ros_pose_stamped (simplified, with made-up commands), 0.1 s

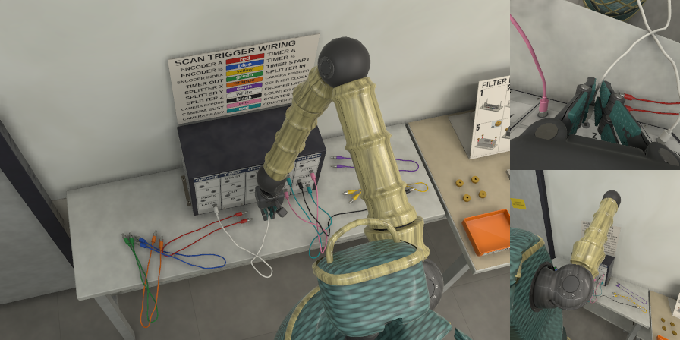R 549 -245 63, 1 -1 -100, 44 90 -1, 11. Base. Camera 11 340 1729, 36 -34 -87, -65 -76 3
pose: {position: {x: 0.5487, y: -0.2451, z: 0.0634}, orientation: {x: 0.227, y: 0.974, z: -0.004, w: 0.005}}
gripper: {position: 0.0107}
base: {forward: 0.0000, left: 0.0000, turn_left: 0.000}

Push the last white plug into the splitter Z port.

pose: {position: {x: 0.5539, y: -0.2464, z: 0.0641}, orientation: {x: 0.227, y: 0.974, z: 0.000, w: 0.004}}
gripper: {position: 0.0005}
